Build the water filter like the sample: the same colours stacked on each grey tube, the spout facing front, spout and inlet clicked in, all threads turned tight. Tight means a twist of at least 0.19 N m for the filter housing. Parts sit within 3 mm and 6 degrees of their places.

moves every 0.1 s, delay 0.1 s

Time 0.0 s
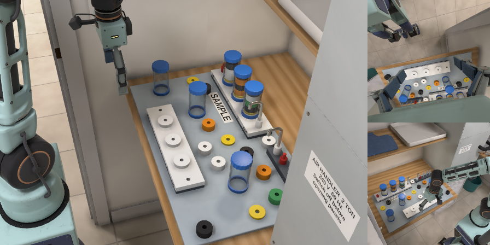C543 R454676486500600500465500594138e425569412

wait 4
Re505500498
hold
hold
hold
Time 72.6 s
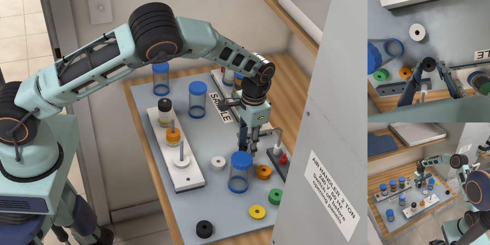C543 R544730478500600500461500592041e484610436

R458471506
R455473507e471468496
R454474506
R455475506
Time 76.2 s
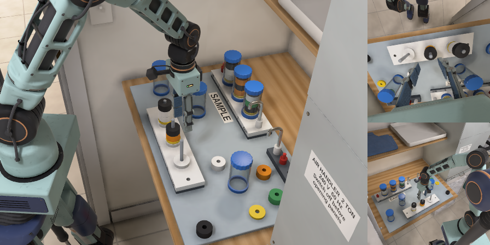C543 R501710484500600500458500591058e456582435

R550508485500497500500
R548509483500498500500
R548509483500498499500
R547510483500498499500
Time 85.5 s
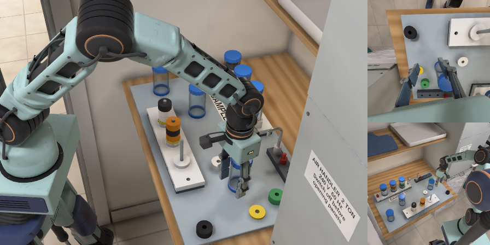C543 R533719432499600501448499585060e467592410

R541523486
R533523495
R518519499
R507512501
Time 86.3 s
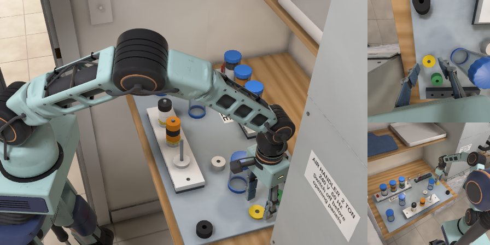C543 R549731426500600500448500585060e481608408

hold
R500510500
R500518500
R500515500
R500506500
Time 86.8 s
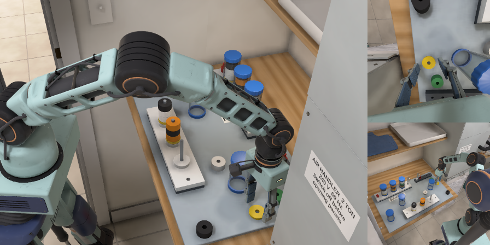C543 R549735427500600500448500585060e482610408

hold
hold
R500500500500500500479
hold
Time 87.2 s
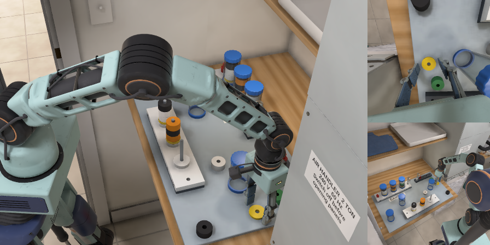C543 R549736427500600500448500585060e483611408

hold
hold
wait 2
R500499500
R499492500
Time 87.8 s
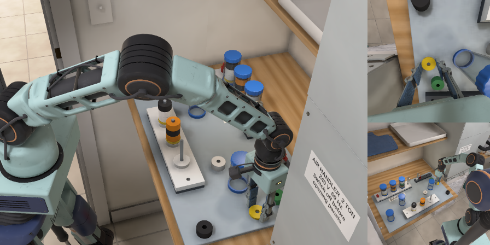C543 R549736427500600500448500585043e483611408

R495484500
R482475504e483478496
R469470508e474468498
R460469515
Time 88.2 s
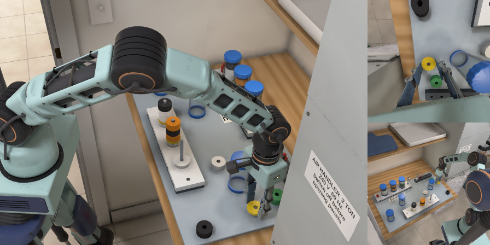C543 R546730427500600500448500585043e479606407

R456471522
R457473528
R460475532
R463476535
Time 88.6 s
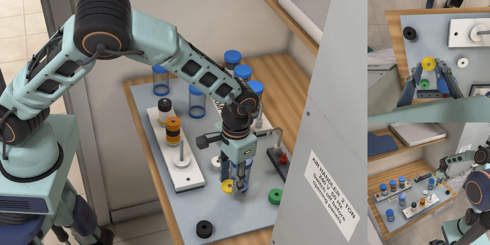C543 R528717436501600500448501585043e464589412

R464476537
R463476538
R464477538
R466482536
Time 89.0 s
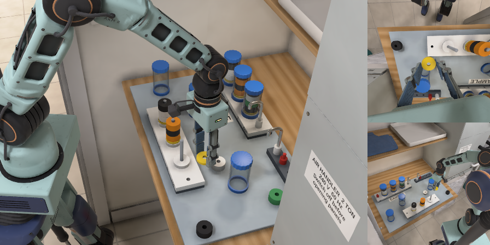C543 R511707451501600500448501585043e451579420

R470488532
R481500521
R490509511
R497509504
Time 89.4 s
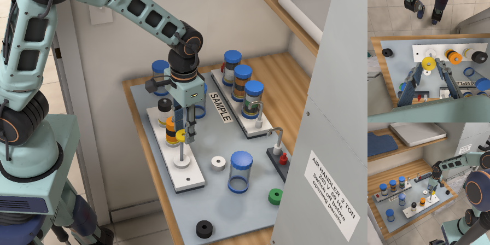C543 R499702463501600499448501585043e443575426

hold
hold
hold
R501506500
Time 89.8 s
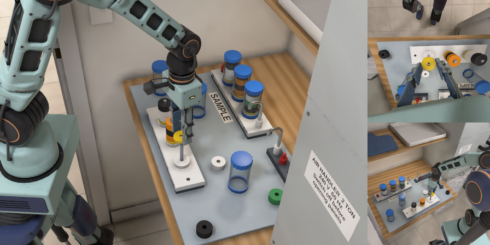C543 R498704464500600500448500585043e444575426

R501514500
R500526500
R500537500
R500542500
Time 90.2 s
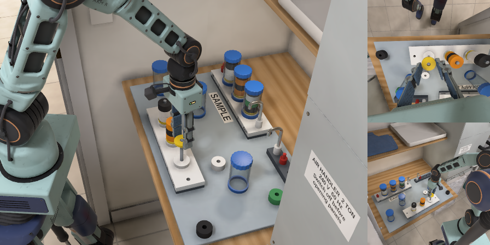C543 R498710464500600500448500585043e449577426

R500539500
R500525500
R500511500
R500503500
